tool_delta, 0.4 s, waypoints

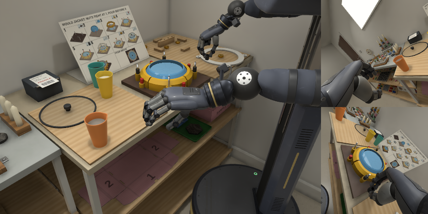R 211 465 1109, 0 100 0, -100 0 3, 10, tips 14 32 124, 23 58 125, 6 57 124, -9 40 59, -21 40 53. L -3 396 519, -50 86 1, 86 50 -2, 44, tips 15 -18 124, 21 -76 125, 4 -77 125, -12 -77 121, -27 -78 109. Base. Camera 1396, 0 56 83, 100 1 0

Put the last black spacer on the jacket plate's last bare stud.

R568571483500501483490t501510497i499493498m500497499r499501498l500501499 L500500500500500500501t500500500i500500500m500500500r500500500l500500500 B500500500
